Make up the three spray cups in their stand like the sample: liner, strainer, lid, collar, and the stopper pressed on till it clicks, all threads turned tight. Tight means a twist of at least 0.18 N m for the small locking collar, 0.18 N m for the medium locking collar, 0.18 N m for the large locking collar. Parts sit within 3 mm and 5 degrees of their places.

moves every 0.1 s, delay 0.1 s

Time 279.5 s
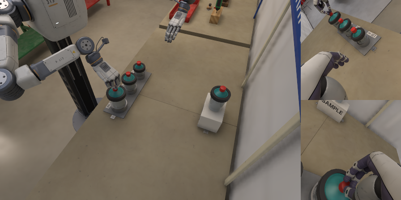C551 R455662403502600500584498446002t514536624i523556625m506550623r490541562l479540556e367622365 L533659505500600500562500579096t515520618i521386620m504385621r488385617l472388597e490600574

Rt502508498i499495499m500499500r500501499l500500499
R500502499500500500500t502510497i499495498r500501498
Rt502510497i499494498m500498500l500501498
R501499499500500501500t502508497i499495498m500501500
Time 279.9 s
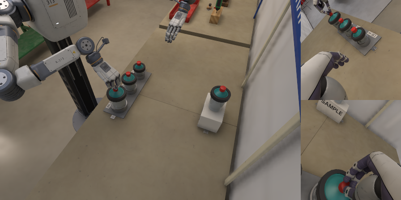C551 R455662403502600500584498446001t514537624i523557625m506549623r490542560l479540555e367622365 L532658505500600499562500579096t515520618i521386620m504385621r488385617l472388597e490600574

R500493499500500502500t501494501i500507501m501514503r500499501l500500501
R497485496t501476501i502524501m500530503r500500502l500500503
R490477489500500501500t500466502i500531501m500531502r500500502l500499505
R481474479t500473500i500524499m500526499r500500502
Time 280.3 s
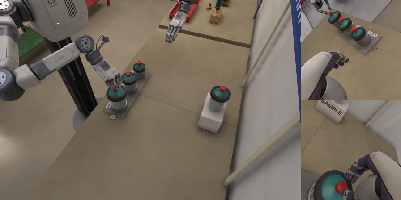C551 R454658401500600500584500446044t515518625i525578627m506576626r490541562l478540557e366619364 L533659505500600500562500579096t515520618i521386620m504385621r488385617l472388597e490600574

R471475469r500500502e460479487
R466479462
R466483461r499500502
R471487466
